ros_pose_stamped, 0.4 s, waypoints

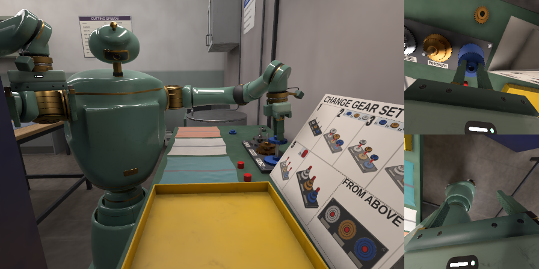R 331 -245 220, 0 0 -100, 0 -100 0, 110. L 569 404 115, 5 9 -99, 84 -55 0, 25. Base. Camera 1017 -241 322, -79 56 -26, 58 81 -1
right_pose: {position: {x: 0.3313, y: -0.2448, z: 0.2199}, orientation: {x: -1.000, y: 0.000, z: 0.001, w: 0.000}}
right_gripper: {position: 0.1100}
left_pose: {position: {x: 0.5693, y: 0.4035, z: 0.1149}, orientation: {x: -0.878, y: -0.475, z: -0.045, w: 0.026}}
left_gripper: {position: 0.0245}
base: {forward: 0.0000, left: 0.0000, turn_left: 0.000}

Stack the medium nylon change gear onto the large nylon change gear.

right_pose: {position: {x: 0.3311, y: -0.2445, z: 0.2200}, orientation: {x: -1.000, y: 0.000, z: 0.000, w: 0.000}}
left_pose: {position: {x: 0.5692, y: 0.4038, z: 0.1054}, orientation: {x: -0.878, y: -0.475, z: -0.045, w: 0.028}}
left_gripper: {position: 0.0135}
